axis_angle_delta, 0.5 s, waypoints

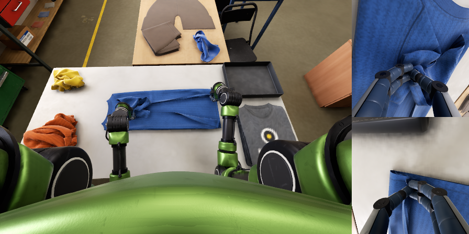R 546 -241 25, 34 1 -94, -92 -20 -33, 0, tips 0 -3 145, 12 5 146, -12 3 146. L 432 249 33, 34 0 -94, 91 26 33, 0, tips 0 4 145, 12 -3 146, -12 -5 147. Base. Head -1 66. Camera 91 -1 741, 40 -1 -92, -2 -100 0

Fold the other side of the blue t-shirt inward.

right position: 0.0 0.0 0.0; rotation: -0.06 0.99 0.10 0.4; thumb: 0.0 2.9 -2.0; index: 0.0 -2.3 -1.3; middle: 0.0 -2.2 -1.3
left position: -2.3 0.2 -0.2; rotation: 0.27 0.96 -0.13 0.5; thumb: 0.0 -2.9 -2.0; index: 0.0 2.2 -1.2; middle: 0.0 2.5 -1.4
base: 0.0 0.0 0.0
